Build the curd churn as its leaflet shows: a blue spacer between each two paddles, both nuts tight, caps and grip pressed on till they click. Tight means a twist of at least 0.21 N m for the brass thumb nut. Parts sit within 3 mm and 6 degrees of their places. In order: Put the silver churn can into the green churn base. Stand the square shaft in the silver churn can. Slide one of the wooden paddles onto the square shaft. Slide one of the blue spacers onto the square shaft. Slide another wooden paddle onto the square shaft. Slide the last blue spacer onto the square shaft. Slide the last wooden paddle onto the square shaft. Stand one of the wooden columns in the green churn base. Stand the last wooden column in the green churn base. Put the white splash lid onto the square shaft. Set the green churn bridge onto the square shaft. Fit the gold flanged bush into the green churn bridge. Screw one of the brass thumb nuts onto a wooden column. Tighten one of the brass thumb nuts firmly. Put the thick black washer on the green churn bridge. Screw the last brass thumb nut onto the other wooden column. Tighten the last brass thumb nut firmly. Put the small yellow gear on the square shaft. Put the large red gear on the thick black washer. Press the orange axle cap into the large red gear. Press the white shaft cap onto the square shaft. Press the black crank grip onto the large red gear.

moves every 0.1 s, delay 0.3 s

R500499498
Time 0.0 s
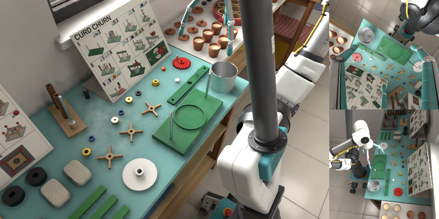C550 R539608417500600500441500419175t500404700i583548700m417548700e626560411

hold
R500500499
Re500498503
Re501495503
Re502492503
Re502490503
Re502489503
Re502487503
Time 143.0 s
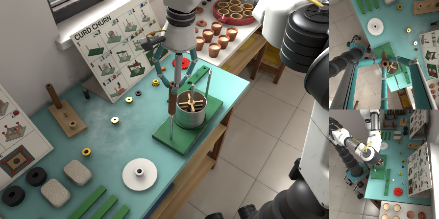C550 R508617369496600504498496600017t500487699i514509699m487508699e547566443

R501499499
hold
hold
Rt501510497i481488492m515495495
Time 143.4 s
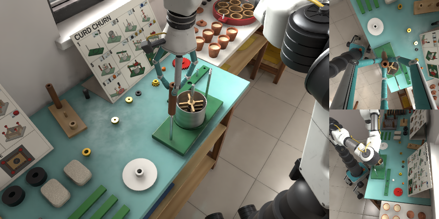C550 R509618369496600504498496600017t500487699i514509699m487508698e548566444

hold
hold
hold
R501497499500500499500
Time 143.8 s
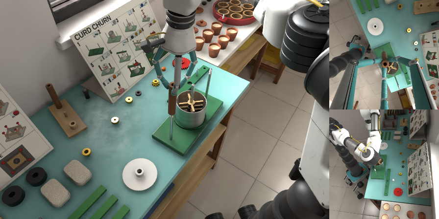C550 R508618369496600504498496600017t500487699i514509699m487508699e547566444

R501496500499500499500
R500497501
R501500501499500499500
R501503500
R501505499t501510497i481487493m515496496
R501506499
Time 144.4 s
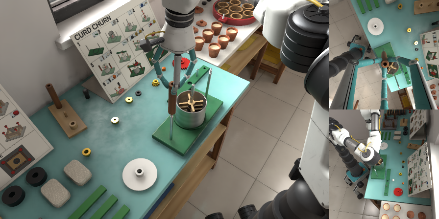C550 R508617369497600503498496600017t500487699i514509699m487508699e548566444

R502506499
R502506499
R501506499
R501506499
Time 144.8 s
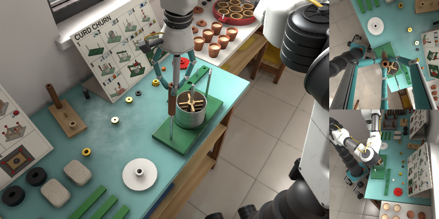C550 R508619370498600503498497600017t500487699i514509699m487508699e549566444

R501506499
R502506498
R502506498
R501506498
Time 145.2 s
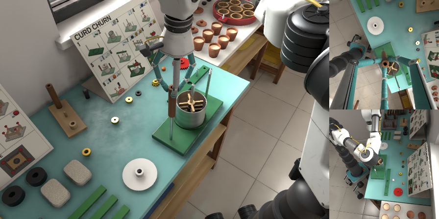C550 R508622370498600503498497600017t500487699i514509699m488508699e550566444

R501505499
R501504499
R501499499
Rt501510497i480489492m515495495
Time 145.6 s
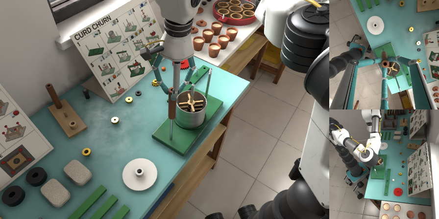C550 R508624369497600503498497600017t500487699i514509699m488508699e550566444

hold
R501499499
hold
hold
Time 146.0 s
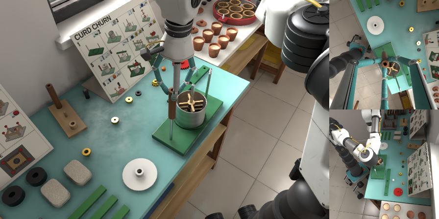C550 R508624369497600503498497600017t500487699i514509699m488508699e550566444

hold
R502498499
hold
R502499499499500500500
R502502499
R502504499
R502506499
hold
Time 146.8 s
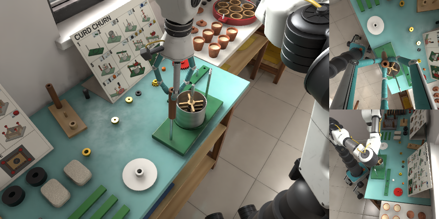C550 R509624370498600502497498600017t500487699i514509699m488508699e551566445

R501498499
hold
hold
hold
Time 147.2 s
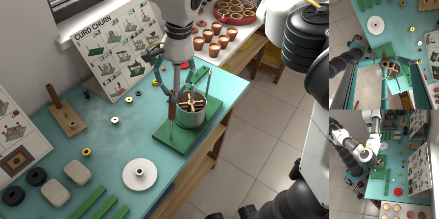C550 R509625370498600502497498600017t500486699i514509699m488508699e552566445

hold
hold
hold
R500497499500500499500
R499496499499500499500
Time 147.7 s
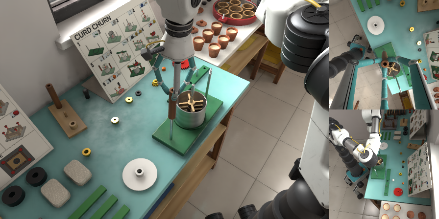C550 R509624370498600502498498600017t500486699i514509699m488508699e551566445

R499498499499500498500
R500501499
R501504499
R501505498
hold
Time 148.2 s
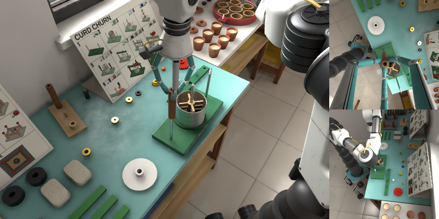C550 R508624370499600501498499600017t500487699i514509699m488508699e551566445

R501499499
hold
hold
hold
